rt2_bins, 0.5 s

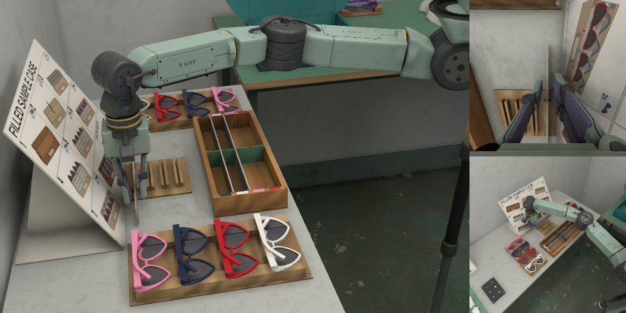R 869 243 41, 0 0 -100, 97 25 0, 18. Base. Camera 583 1171 693, 8 -85 -52, -100 -7 -3

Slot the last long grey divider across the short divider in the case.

0 127 128 128 128 128 128 255 128 128 128
